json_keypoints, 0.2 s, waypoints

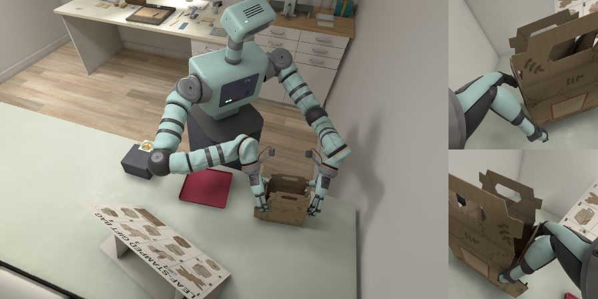R 544 -153 100, 30 37 -88, 78 -62 0, 81, tips 18 -11 103, 15 85 104, 2 84 106. L 617 -35 96, -22 -35 -91, -85 53 1, 81, tips 13 17 99, 15 -90 102, 3 -97 101. Base. Camera 834 -521 872, -55 35 -76, 51 86 2
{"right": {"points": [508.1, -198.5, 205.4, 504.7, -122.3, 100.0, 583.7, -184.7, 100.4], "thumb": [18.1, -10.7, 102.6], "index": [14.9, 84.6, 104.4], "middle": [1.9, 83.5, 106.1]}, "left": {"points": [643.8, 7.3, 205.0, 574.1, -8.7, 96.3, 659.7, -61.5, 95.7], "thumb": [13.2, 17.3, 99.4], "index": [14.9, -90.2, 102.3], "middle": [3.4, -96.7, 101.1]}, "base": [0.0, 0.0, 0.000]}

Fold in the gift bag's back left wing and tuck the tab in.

{"right": {"points": [509.0, -196.4, 203.9, 509.5, -123.9, 98.8, 578.8, -176.9, 98.7], "thumb": [11.6, -3.9, 103.6], "index": [17.6, 70.3, 106.8], "middle": [3.4, 76.4, 106.6]}, "left": {"points": [641.1, 4.0, 204.9, 567.1, -19.6, 100.5, 651.7, -73.9, 101.2], "thumb": [13.9, 17.5, 99.3], "index": [22.9, -95.2, 100.3], "middle": [3.5, -96.2, 101.6]}, "base": [0.0, 0.1, 0.000]}
